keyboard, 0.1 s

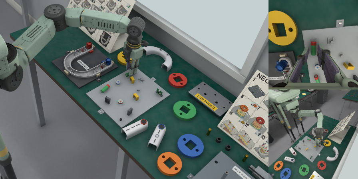R 89 1052 1130, 0 100 0, 61 0 -79, 27. Base. Camera 1093, 7 73 68, 99 -10 0

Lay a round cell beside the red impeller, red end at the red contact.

> f4
